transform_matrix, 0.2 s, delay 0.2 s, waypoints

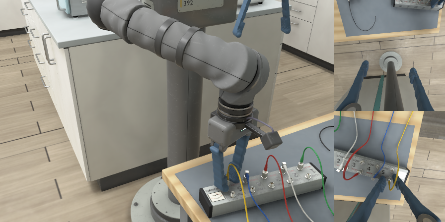R 676 -266 55, 0 0 -100, 29 -96 0, 20. L 416 2 262, 0 0 -100, -24 -97 0, 124. Camera 1103 -607 546, -77 37 -52, 43 90 -1
right matrix: 0.958 0.286 0.002 0.676 0.286 -0.958 -0.001 -0.266 0.002 0.001 -1.000 0.055; gripper: 0.020
left matrix: 0.971 -0.239 0.000 0.416 -0.239 -0.971 -0.001 0.002 0.000 0.001 -1.000 0.262; gripper: 0.124

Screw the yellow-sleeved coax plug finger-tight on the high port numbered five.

right matrix: 0.765 0.645 0.002 0.676 0.645 -0.765 0.000 -0.266 0.002 0.001 -1.000 0.055; gripper: 0.000
